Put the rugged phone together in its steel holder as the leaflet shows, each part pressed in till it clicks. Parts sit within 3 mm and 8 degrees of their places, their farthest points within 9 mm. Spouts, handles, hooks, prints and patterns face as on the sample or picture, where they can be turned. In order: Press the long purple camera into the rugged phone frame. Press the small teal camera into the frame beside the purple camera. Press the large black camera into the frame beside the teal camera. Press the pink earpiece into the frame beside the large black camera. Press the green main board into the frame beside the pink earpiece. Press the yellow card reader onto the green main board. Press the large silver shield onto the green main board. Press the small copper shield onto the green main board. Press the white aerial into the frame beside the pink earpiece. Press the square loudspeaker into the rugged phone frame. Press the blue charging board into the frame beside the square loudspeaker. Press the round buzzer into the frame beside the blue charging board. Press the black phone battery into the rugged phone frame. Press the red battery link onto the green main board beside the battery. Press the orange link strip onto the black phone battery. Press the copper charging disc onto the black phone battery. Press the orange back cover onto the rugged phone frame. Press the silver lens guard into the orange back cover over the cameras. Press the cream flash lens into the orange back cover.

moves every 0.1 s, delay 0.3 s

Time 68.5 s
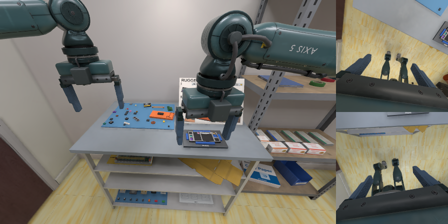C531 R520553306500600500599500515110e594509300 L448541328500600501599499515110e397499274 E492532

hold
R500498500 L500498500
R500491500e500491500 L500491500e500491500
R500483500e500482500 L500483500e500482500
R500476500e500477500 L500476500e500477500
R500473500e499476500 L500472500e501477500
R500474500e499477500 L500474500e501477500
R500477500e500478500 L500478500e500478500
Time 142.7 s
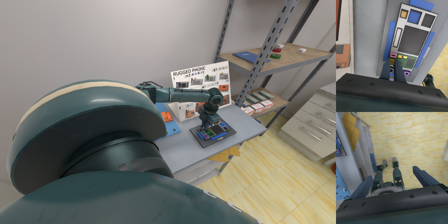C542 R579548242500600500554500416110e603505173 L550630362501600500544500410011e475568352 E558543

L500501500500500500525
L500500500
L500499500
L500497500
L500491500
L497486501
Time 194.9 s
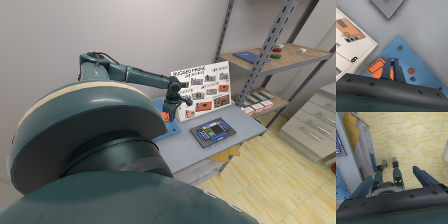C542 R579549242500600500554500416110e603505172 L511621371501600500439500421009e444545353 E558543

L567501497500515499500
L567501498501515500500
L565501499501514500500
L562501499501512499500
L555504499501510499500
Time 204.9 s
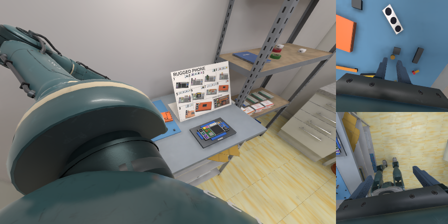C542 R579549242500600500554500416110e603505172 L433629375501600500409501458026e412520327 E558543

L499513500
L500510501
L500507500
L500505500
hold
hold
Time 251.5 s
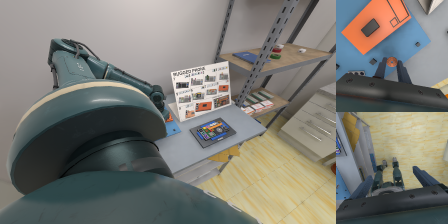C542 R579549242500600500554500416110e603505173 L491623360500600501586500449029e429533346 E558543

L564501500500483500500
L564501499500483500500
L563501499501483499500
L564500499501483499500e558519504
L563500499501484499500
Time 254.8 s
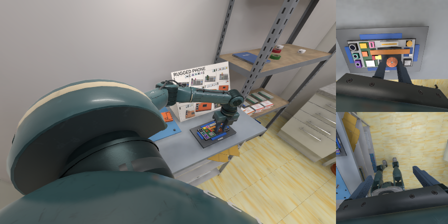C542 R579549242500600500554500416110e604505173 L571630360501600500598499519029e497565350 E558543

L500501500
L500500500
hold
hold
L500499500500500500528
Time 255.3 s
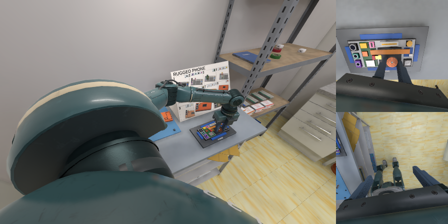C542 R579549242500600500554500416110e603505172 L570629359501600500598499519029e496565350 E558543

hold
L500499500
L500498500
L499493500
L497487501
L486484504
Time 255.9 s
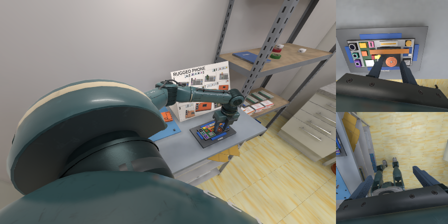C542 R579549242500600500554500416110e603505172 L570629359501600500598499519055e495565350 E558543

L471484508500499500500e471489512
L455490513e456487514
L445496516500498500500
L440500517
L439500517500498500500
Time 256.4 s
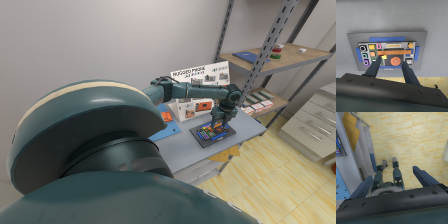C542 R579549242500600500554500416110e603505172 L562622361501600500598499520057e484560354 E558543

L440500516
L438500517499498501500
L439500517499498501500
L439500517500498500500
L439500517500498500500
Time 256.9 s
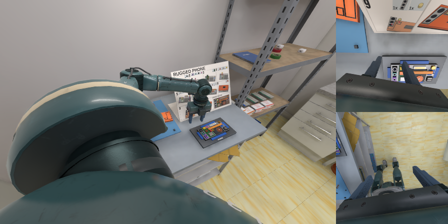C542 R579549242500600500554500416110e603505172 L530622370501600501597499523057e455552355 E558543

L439500517
L442501517500498501500
L447503515500498500500
L456506512
L465509510500499500500
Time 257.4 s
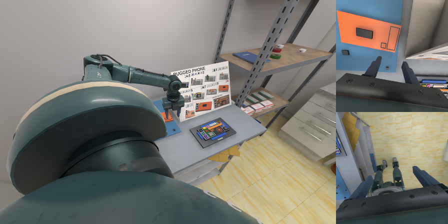C542 R579549242500600500554500416110e603505172 L499622378501600501597499526057e434537349 E558543

L479510506
L490509503
L496506501
L498503500
L500501500
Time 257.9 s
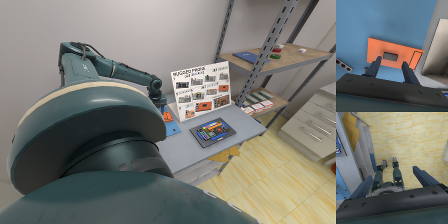C542 R579549242500600500554500416110e603505172 L481626383501600501596499528057e429531345 E558543

hold
hold
hold
L500500500
hold
hold
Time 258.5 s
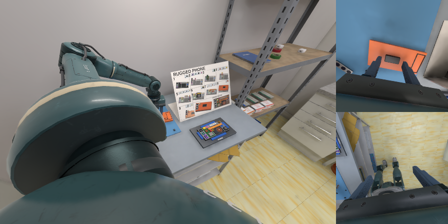C542 R579549242500600500554500416110e603505172 L480627384501600501596499528057e429532345 E558543

L500504501
L501508501
L501510500
L500508500
L499506500
hold
L500502500
hold
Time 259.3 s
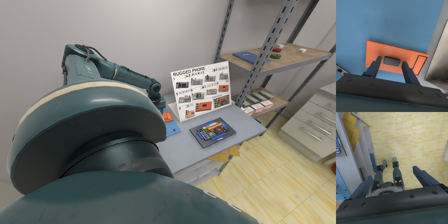C542 R579549242500600500554500416110e603505172 L480631384501600501596499528057e430534346 E558543

hold
hold
L500500500500500500460
L500500500500500500460
L500500500500500500460
L500500500500500500460
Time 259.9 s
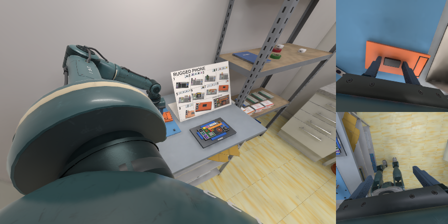C542 R579549242500600500554500416110e603505172 L480632384501600501596499528056e430534347 E558543

L500500500500500500490
L500500500500500500490
L500496500500500500490
L500490500
L505482498500501500500
L513475494500505500500
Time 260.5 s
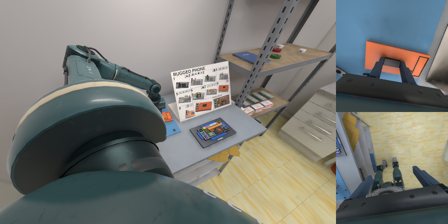C542 R579549242500600500554500416110e603505172 L480631384501600501596499528043e430534346 E558543

L524473489500514500500
L533478484500526501500
L540487482499537501500
L544494482499545500500
L545498483499549499500
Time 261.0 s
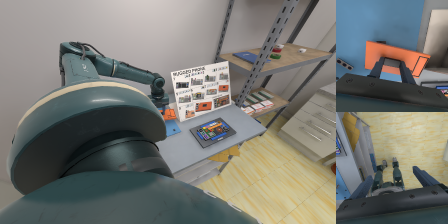C542 R579549242500600500554500416110e603505172 L489620380501600501600499508043e430532346 E558543

L545499483500550499500
L545500484500549500500e529524512
L546501485500550500500e535522512
L546500488500550500500
L546500489500549500500
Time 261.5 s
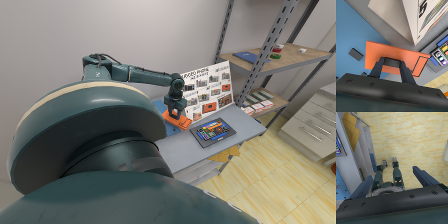C542 R579549242500600500554500416110e603505172 L512618371500600500571500430043e441544352 E558543

L547500489500550499500
L547500490500550499500
L552499491500552497500
L548500493501551499500
L545501494500549500500e543506498
